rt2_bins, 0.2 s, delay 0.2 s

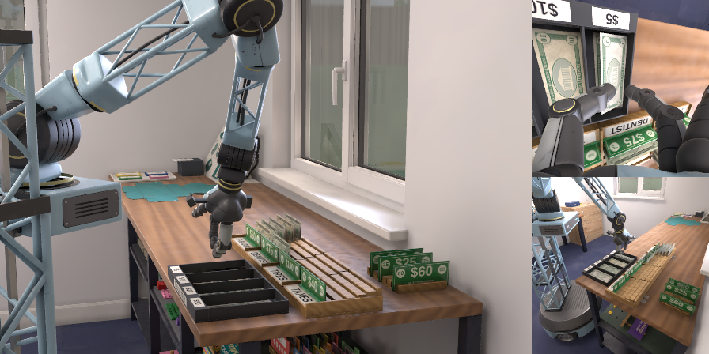R 535 -60 86, 16 38 -91, 54 74 40, 13, tips 0 -20 176, 30 125 157, 0 17 178, -30 125 157. Base. Camera -819 -1223 539, 79 59 -15, 60 -80 0

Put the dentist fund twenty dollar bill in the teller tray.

0 145 120 142 110 134 88 232 128 128 128 128 128 128 128 128 128 128 128 128 128 128 128
